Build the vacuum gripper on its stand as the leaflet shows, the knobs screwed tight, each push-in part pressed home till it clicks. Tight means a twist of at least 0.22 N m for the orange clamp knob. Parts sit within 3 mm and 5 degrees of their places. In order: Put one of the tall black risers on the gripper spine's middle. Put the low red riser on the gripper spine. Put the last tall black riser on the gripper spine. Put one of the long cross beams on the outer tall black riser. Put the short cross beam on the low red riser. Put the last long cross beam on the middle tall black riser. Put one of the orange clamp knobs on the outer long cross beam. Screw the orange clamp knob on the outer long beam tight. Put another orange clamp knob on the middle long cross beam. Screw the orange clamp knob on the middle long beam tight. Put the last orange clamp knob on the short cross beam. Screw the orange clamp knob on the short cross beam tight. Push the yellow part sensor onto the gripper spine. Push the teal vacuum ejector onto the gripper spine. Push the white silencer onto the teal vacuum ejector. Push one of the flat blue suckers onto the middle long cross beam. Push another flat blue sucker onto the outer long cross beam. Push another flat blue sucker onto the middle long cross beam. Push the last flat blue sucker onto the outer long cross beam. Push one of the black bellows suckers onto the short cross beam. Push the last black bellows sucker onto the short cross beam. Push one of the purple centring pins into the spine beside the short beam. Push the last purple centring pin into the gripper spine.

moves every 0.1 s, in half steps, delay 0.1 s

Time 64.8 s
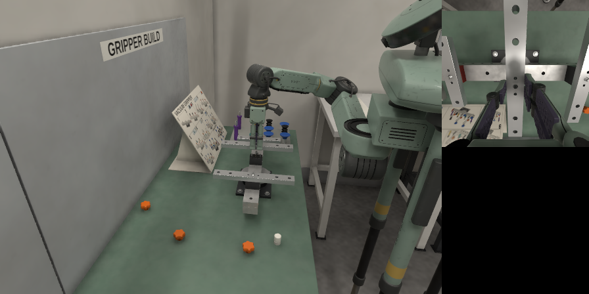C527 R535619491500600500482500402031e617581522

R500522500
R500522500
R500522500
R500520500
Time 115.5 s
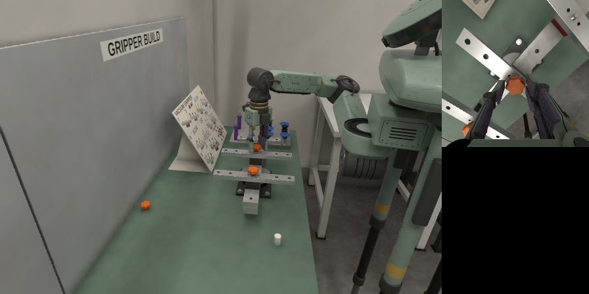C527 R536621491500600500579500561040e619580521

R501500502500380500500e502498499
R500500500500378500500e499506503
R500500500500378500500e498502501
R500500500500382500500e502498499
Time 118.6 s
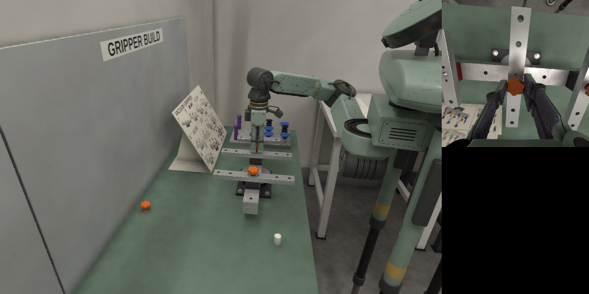C527 R536621491500600500479500402032e618582522

R500502500500622500500
R500502500500622500500
R500502500500624500500e511462483
R500502500500624500500e504488494
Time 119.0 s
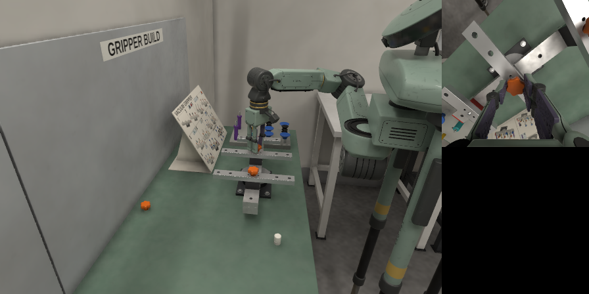C527 R536621491500600500418500443032e621574519

R500502500500624500500e501496497
R500502500500624500500e500500500
R502502499500624500500e501496497
R502500499500622500500e501496497
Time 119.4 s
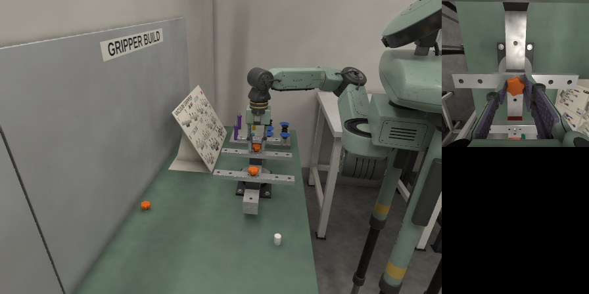C527 R536621491500600500407500538032e622571518

R502500499499622498500e500500500
R502500499499622498500e499504503
R502500499500622500500e500500500
R502500499500622500500e500502500
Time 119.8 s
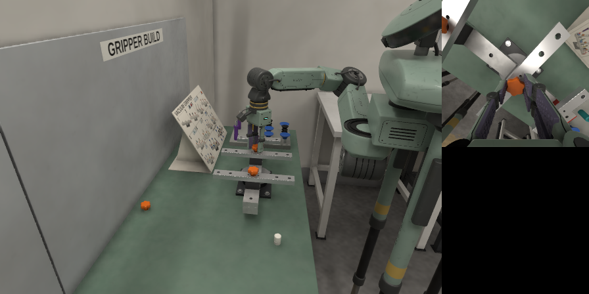C527 R536621491500600500468500595032e622571518

R502500499499624498500e499504503
R502500499499624498500e499502503
R501500497500626500500e500500500
R501500497500624500500e499506503
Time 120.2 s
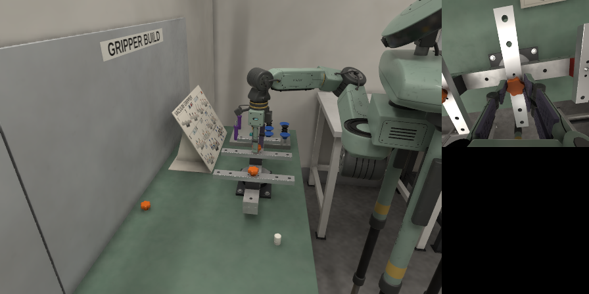C527 R536621491500600500553500585032e621571518

R501500497500622500500e501496497
R501500497498624501500e501494497
R501500497498624501500e500500500
R501500497500622500500e498502501
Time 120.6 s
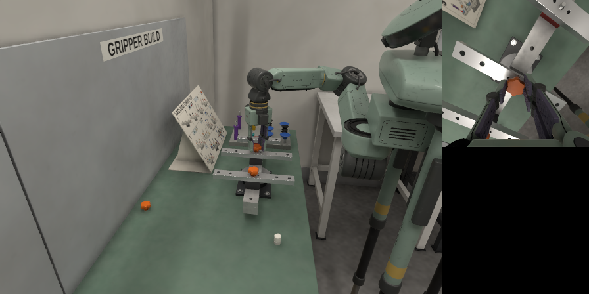C527 R536621491500600500597500525032e622571518

R499500498498624501500e500500500
R499500498498614501500e503494497
R499500498500574500500e501494497
hold
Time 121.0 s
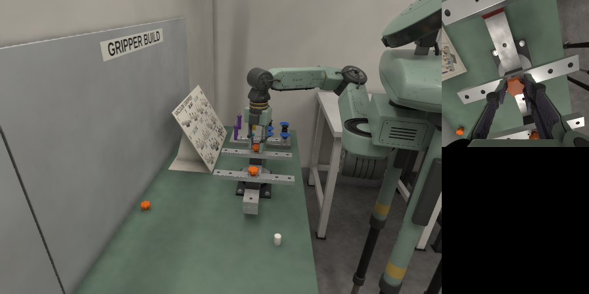C527 R536621491500600500582500443032e622570517

hold
hold
R499500498498488501510
R499500498498470501508
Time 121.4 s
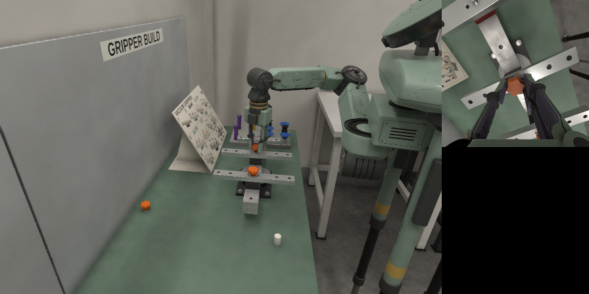C527 R536622491500600500582500443033e621571517

R499498498500434500500
R500498500500400500500
R500500500500382500500e486546520
R500500500500380500500e490530512
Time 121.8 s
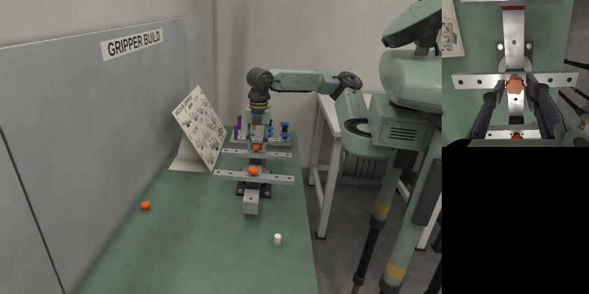C527 R536621491500600500599500490040e620576520

R502500499500380500500e499508503
R500500500500382500500e499506503
R501500502500378500500e500500500
R500500500500380500500e504494499
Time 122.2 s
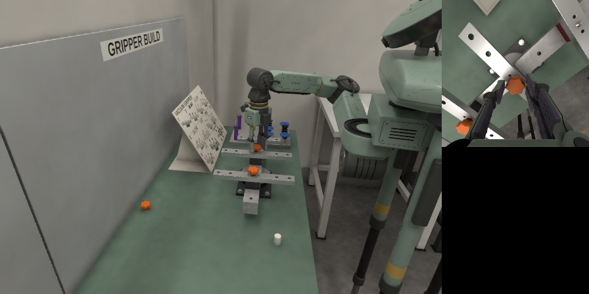C527 R536621491500600500565500576040e618580522

R500500500500380500500e503502501
R500500500500382500500e500500500
R501500502500380500500e504498499
R501500502500380500500e502498499
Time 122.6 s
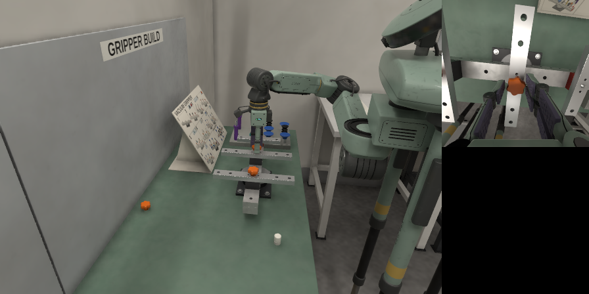C527 R536621491500600500496500600040e618580522

R500500500500380500500e502498499
R500500500500380500500e497508503
R500500500500380500500e500500500
R500500500500378500500e504494499
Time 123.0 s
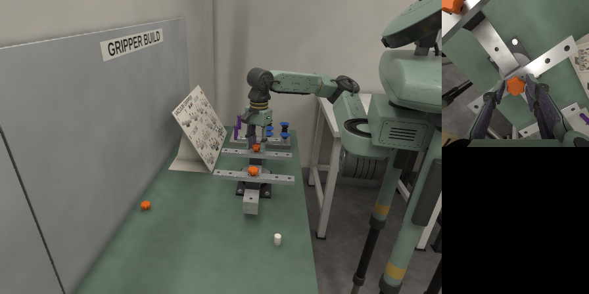C527 R536621491500600500422500562040e619580521

R500500500500382500500e500500500
R500500500500380500500e500500500
R498500501500380500500e497508503
R500500500500378500500e498502501
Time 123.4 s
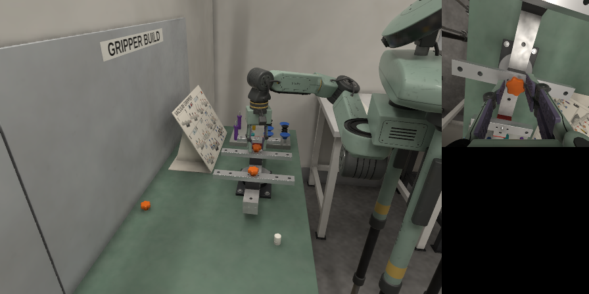C527 R536621491500600500404500472040e619580522

R500500500500380500500e501494497
R500500500500382500500e500500500
R500500500500380500500e499498498
R498502501500390500485e495512504
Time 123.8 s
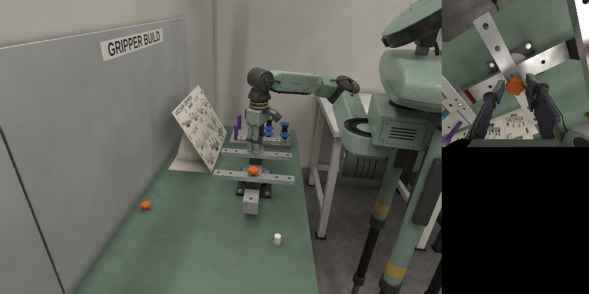C527 R536621491500600500459500409040e619580522

R500502500500428500500
hold
hold
hold
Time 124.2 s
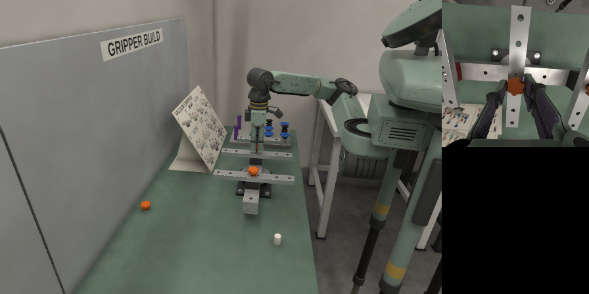C527 R536622491500600500489500401032e618582522

R500502500500500500500
R500502500500508500490
R500502500500548500500
R500502500500592500500e517450481
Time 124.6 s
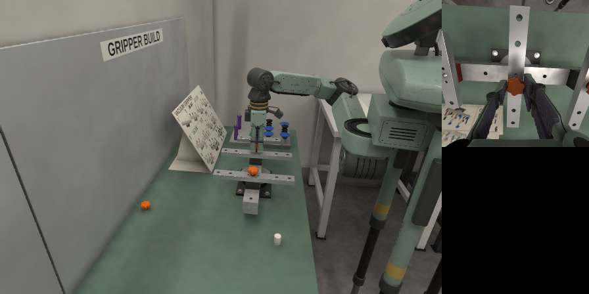C527 R536622491500600500477500403032e618581522

R500500500500618500500
R500500500499624498500e514454480
R500500500500622500500e507478489
R500500500500624500500e501496497
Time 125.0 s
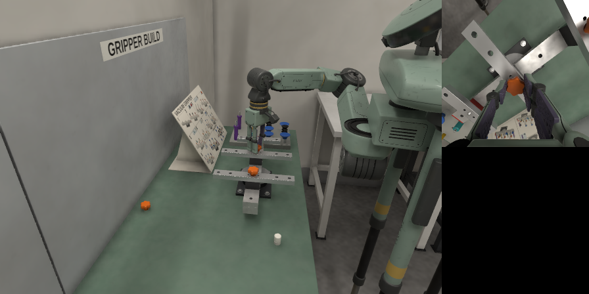C527 R536622491500600500412500452032e621572518

R500500500500626500500e500498500
R502500499500624500500e501494497
R502500499500622500500e499498498
R502500499500624500500e498504501
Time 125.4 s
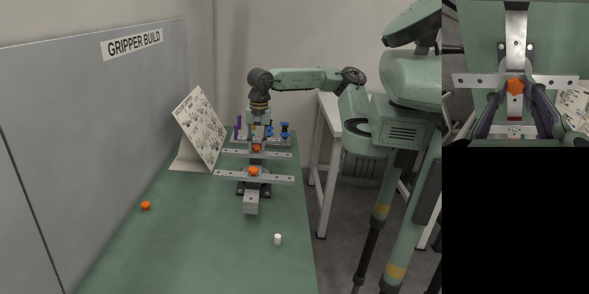C527 R536622491500600500408500538032e622571518

R502500499500620500500e500502500
R502500499500622500500e498502501
R502500499500624500500e497506503
R502500499500622500500e498502501
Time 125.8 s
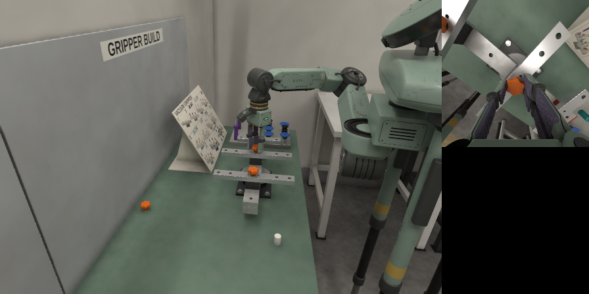C527 R536622491500600500469500595032e621572518

R502500499500624500500e499496498
R501500497500622500500e501496497
R501500497500622500500e501494497
R501500497500624500500e500500500
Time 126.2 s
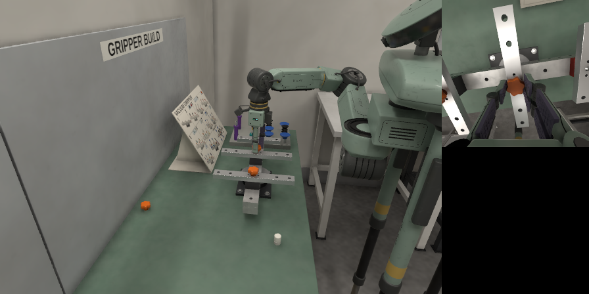C527 R536622491500600500552500585032e621571518

R501500497500624500500e499504503
R501500497500624500500e500500500
R501500497500622500500e502498499
R501500497498624501500e499506503
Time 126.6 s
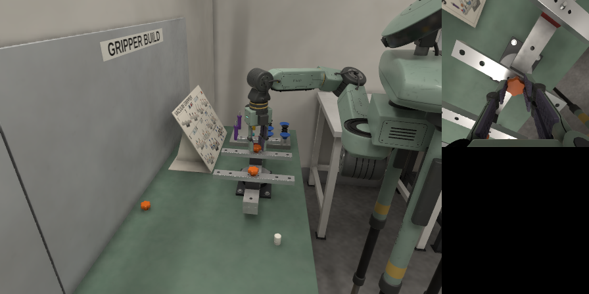C527 R536622491500600500599500513032e621571518

R501500497498620501500e501496497
R499500498500614500500e500500500
R499500498500576500500
R499498498498530501500
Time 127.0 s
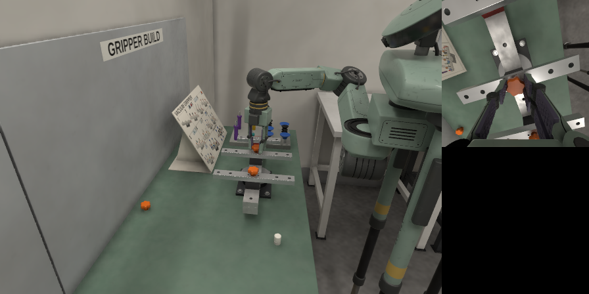C527 R536622491500600500582500443032e621571518

hold
hold
R501498497498488501510
R501498497498470501508
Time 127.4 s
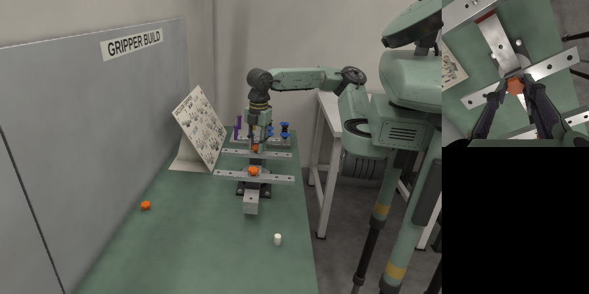C527 R536622491500600500581500441032e621571517

R501498497500434500500e488540519
R500498500500400500500
R498502501500382500500e486538516
R500502500500378500500e492522507
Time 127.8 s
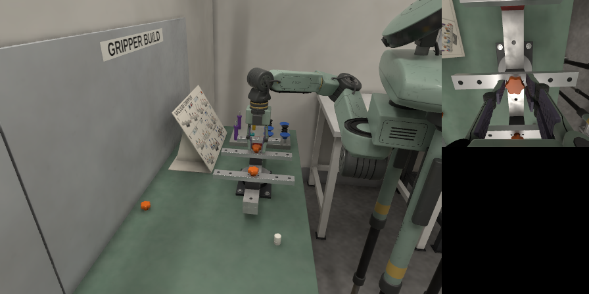C527 R536622491500600500600500501040e619579521

R502500499500380500500e500502500
R500500500500380500500e501504502
R501500502500382500500e498502501
R500500500500380500500e504494499
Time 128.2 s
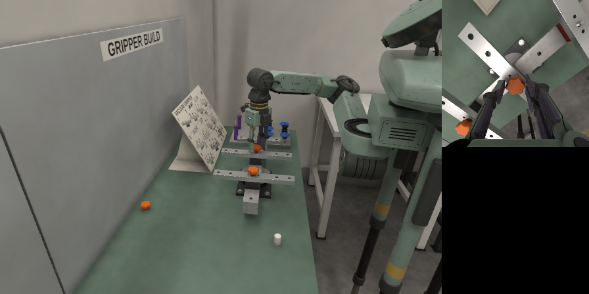C527 R536622491500600500565500576040e618580522

R500500500500380500500e500500500
R500500500500380500500e500500500
R501500502500382500500e500502500
R501500502500380500500e500502500
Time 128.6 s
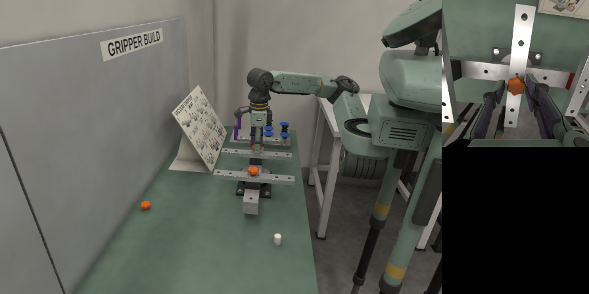C527 R536622491500600500485500599040e619580522

R500500500500380500500e502498499
R500500500500380500500e500500500
R500500500500382500500e500500500
R500500500500378500500e503492497
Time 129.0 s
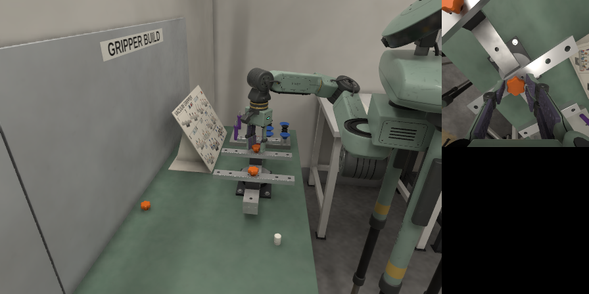C527 R536622491500600500416500555040e619580522

R498500501500378500500e500498500
R500500500500382500500e498500501
R500500500500380500500e498504501
R500500500500378500500e498502501
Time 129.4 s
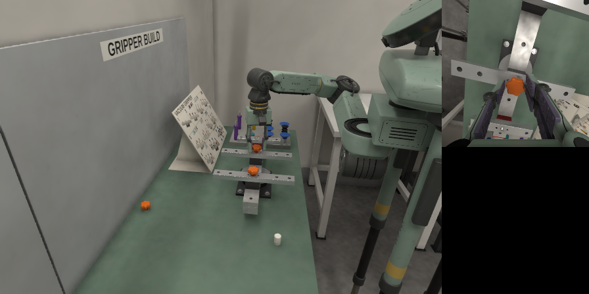C527 R536622491500600500402500483040e619580522

R500500500500378500500e501494497
R498500501500380500500e500498500
R500500500500382500500e498502501
R500500500500388500485
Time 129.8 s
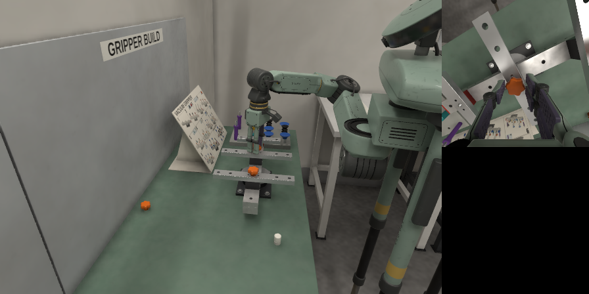C527 R536622491500600500459500409040e619580522

R500500500500428500500e492520507
R500502500500468500500
hold
hold
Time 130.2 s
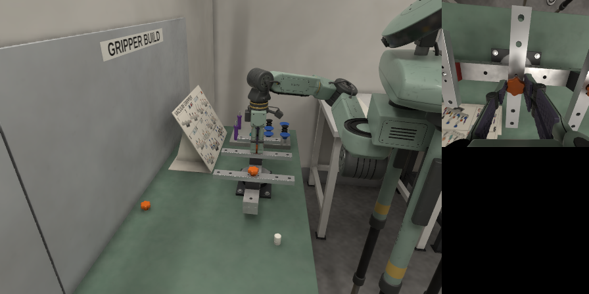C527 R536622491500600500490500400032e618583523

hold
hold
R499502498500550500490
R499502498500598500500
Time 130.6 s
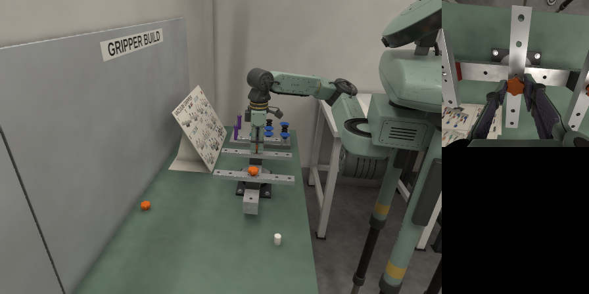C527 R536622491500600500487500401032e618583523

R500502500500620500500e523438475
R500502500500620500500e519444476
R500502500500622500500e510470486
R500502500500622500500e499498498
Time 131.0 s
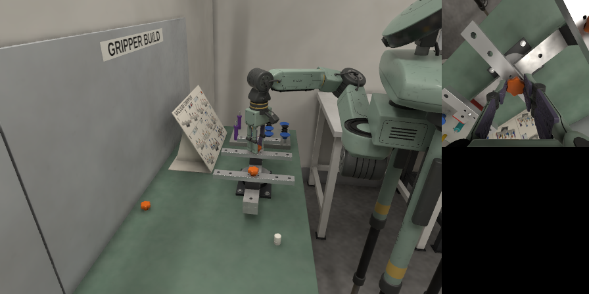C527 R536622491500600500417500444032e621572518

R500500500500622500500e499506503
R500500500500624500500e500498500
R500500500500624500500e502498499
R502500499500622500500e501496497
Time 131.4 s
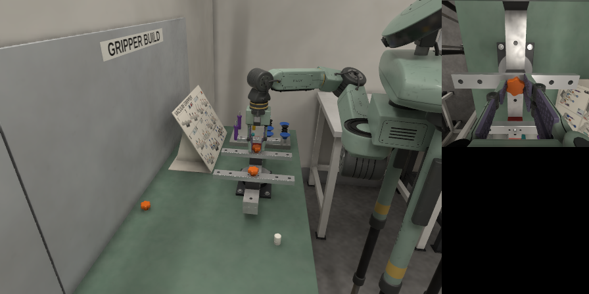C527 R536622491500600500407500537032e621572518

R502500499500624500500e502500499
R502500499500620500500e501504502
R502500499500620500500e499506503
R502500499500624500500e502500499
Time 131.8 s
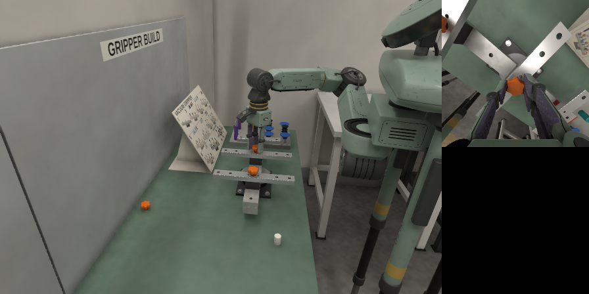C527 R536622491500600500469500595032e621572518

R502500499500622500500e501504502
R502500499500624500500e503494497
R502500499500624500500e503492497
R501500497500626500500e500500500
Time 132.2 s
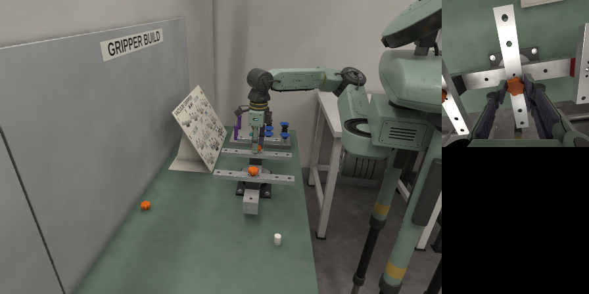C527 R536622491500600500544500590032e621572518

R501500497500622500500e499506503
R501500497500622500500e500500500
R501500497500620500500e501502502
R501500497500622500500e499506503
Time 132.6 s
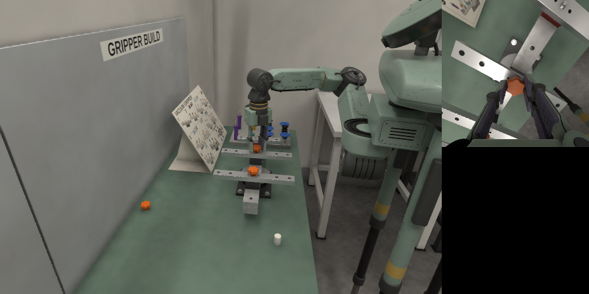C527 R536622491500600500599500515032e621571518

R501500497500624500500e501496497
R501500497500614500500e500500500
R501500497500574500500e498508505
R501500497500530500500
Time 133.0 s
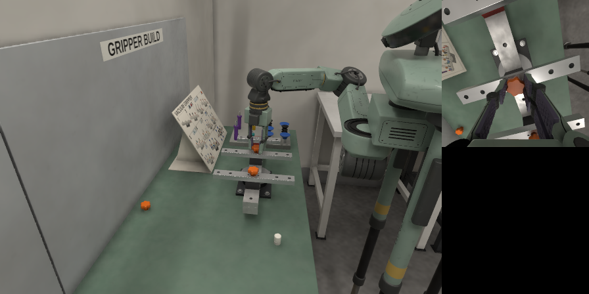C527 R536622491500600500584500446032e621571518

hold
hold
R501500497500488500510
R501500497500470500508
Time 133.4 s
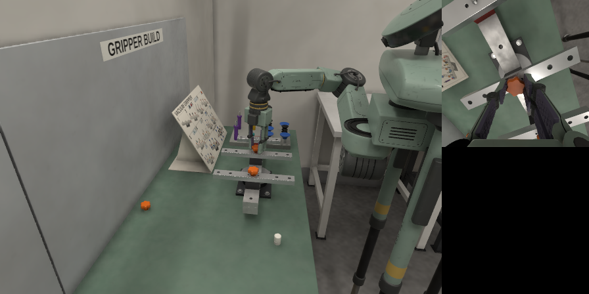C527 R536622491500600500581500441032e621572518

R501500497500434500500
R499498498500400500500
R500500500500384500500e488534513
R500500500500380500500e494518506
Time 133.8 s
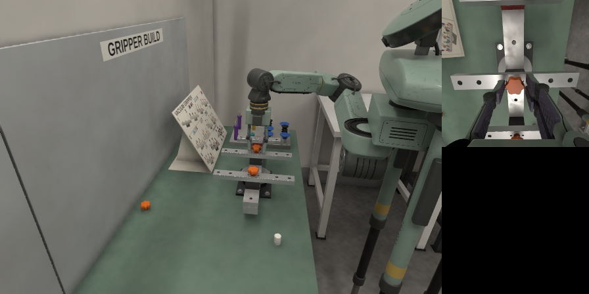C527 R536622491500600500600500501040e619579521

R500500500500380500500e498504501
R500500500500378500500e502498499
R501500502500378500500e500500500
R501500502500378500500e502498499
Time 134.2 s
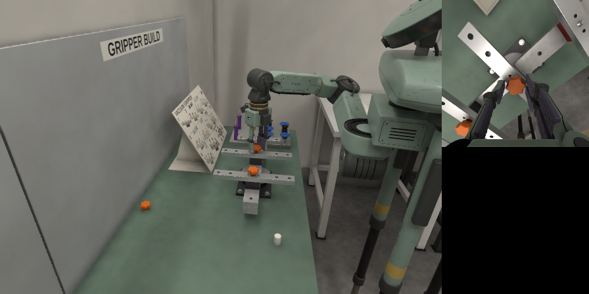C527 R536622491500600500564500576040e619580521

R500500500500382500500e502498499
R500500500500380500500e500502500
R500500500500380500500e500500500
R500500500500378500500e500500500
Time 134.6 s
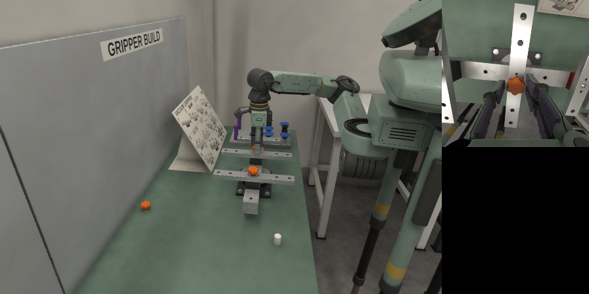C527 R536622491500600500496500600040e619580521

R500500500500380500500e502498499
R500500500500382500500e502498499
R501500502500382500500e499506503
R500500500500380500500e500500500
